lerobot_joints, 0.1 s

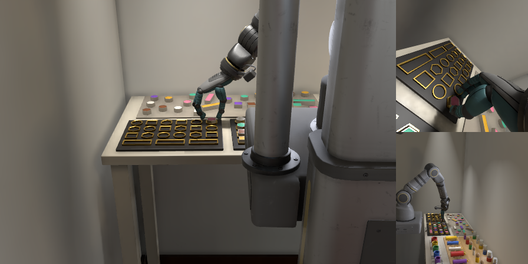R joints 1 38 31 120 58 18 -120, 352 269 32, 0 0 -100, 4 100 0, 28, tips 13 19 105, 18 60 105, 3 59 105. Torso joints 501. Base. Camera -618 224 430, 91 7 -42, 7 -100 -2
{"j1.pos": 0.5, "j2.pos": 38.1, "j3.pos": 30.9, "j4.pos": 120.0, "j5.pos": 57.7, "j6.pos": 17.7, "j7.pos": -119.8, "grip.pos": 35, "thumb_x.pos": 12.5, "thumb_y.pos": 18.8, "thumb_z.pos": 104.9, "index_x.pos": 17.7, "index_y.pos": 59.8, "index_z.pos": 105.4, "middle_x.pos": 3.2, "middle_y.pos": 58.9, "middle_z.pos": 105.2, "t1.pos": 501.4, "forward.pos": 0.0, "left.pos": 0.0, "turn_left.pos": 0.0}

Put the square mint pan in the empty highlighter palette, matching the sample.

{"j1.pos": 1.0, "j2.pos": 33.0, "j3.pos": 28.5, "j4.pos": 120.8, "j5.pos": 55.1, "j6.pos": 22.8, "j7.pos": -116.5, "grip.pos": 38, "thumb_x.pos": 12.5, "thumb_y.pos": 16.8, "thumb_z.pos": 104.9, "index_x.pos": 17.7, "index_y.pos": 61.8, "index_z.pos": 105.4, "middle_x.pos": 3.2, "middle_y.pos": 61.9, "middle_z.pos": 105.2, "t1.pos": 501.4, "forward.pos": -0.1, "left.pos": 0.1, "turn_left.pos": 0.0}
